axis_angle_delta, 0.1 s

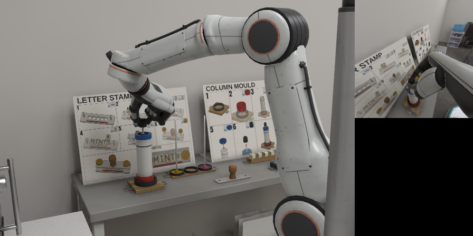R 690 -116 224, 57 -12 -81, -19 -98 1, 8, tips 25 45 176, 24 86 178, 9 65 89, -15 61 79, -32 60 72. Camera -251 672 515, 69 -69 -23, -71 -70 -2

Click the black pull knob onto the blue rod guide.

position: 0.1 0.0 0.0; rotation: 0.96 -0.26 -0.13 0.8; gripper: 0.0; thumb: 0.1 0.3 -0.1; index: 0.0 -0.3 -0.1; middle: 0.0 0.0 0.0; ring: 0.1 0.0 0.0; little: 0.1 -0.1 0.0
